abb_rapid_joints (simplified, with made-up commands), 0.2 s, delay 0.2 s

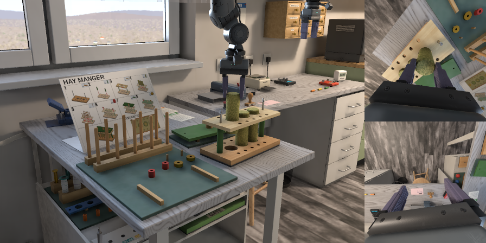R joints 64 73 -85 143 -84 -20 158, 254 -299 1152, 0 0 -100, 0 100 0, 94. L joints 49 75 -106 121 -42 -35 64, 209 348 982, 0 0 -100, 85 52 0, 47. Torso joints 685. Base. Camera -493 1309 1253, 67 -68 -30, -71 -71 0
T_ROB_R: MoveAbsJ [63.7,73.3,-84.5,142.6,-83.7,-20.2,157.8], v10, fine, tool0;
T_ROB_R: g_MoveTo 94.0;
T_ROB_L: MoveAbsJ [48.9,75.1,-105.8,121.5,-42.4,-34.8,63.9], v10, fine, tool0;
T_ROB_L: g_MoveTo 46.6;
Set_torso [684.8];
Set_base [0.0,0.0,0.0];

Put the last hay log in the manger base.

T_ROB_R: MoveAbsJ [63.7,73.3,-84.5,142.5,-83.7,-20.2,157.7], v10, fine, tool0;
T_ROB_L: MoveAbsJ [44.8,69.1,-108.1,112.3,-33.9,-33.9,59.3], v200, fine, tool0;
T_ROB_L: g_MoveTo 35.6;
Set_base [-0.1,0.0,0.0];
